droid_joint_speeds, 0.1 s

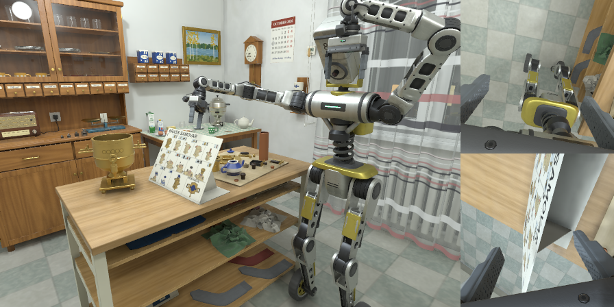R joints 117 71 -109 67 112 -80 51, 510 -490 310, 36 25 -90, -75 -51 -43, 84. L joints 158 33 -112 93 146 -107 57, 308 147 528, 0 0 -100, 0 -100 0, 110. Torso joints 466. Base. Camera 1202 652 524, -60 -75 -27, -78 63 -1

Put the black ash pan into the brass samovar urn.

[-0.27, -0.40, 0.19, -0.82, 0.24, -0.72, -1.69, 0.23, -0.01, -0.01, 0.00, -0.01, 0.00, 0.00, 0.00, 0.00, 0.000, 0.000, 0.000, 0.00]
